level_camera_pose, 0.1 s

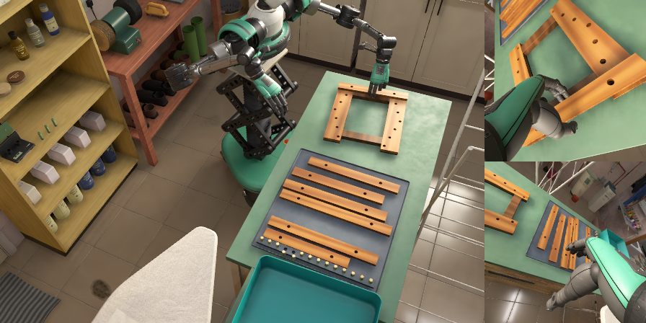R 47 1178 1245, 0 100 0, 80 0 -60, 96, tips 15 -12 123, 21 106 124, 4 106 125, -13 107 122, -28 104 102. L 525 1406 1565, 8 97 21, 31 -23 92, 47, tips 15 -16 124, 24 -78 125, 7 -78 126, -10 -41 65, -22 -39 60. Base. Camera 1449, -5 77 63, 100 6 0
R512794561500600500580500440096t500500500i500500500m500500500r500500500l500500500 L631851641508597521531477592047t500500500i500500500m500500500r500500500l500500500 B500500500

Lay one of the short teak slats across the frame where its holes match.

L631851642508597521531477592046i500501500m499501499l501500499
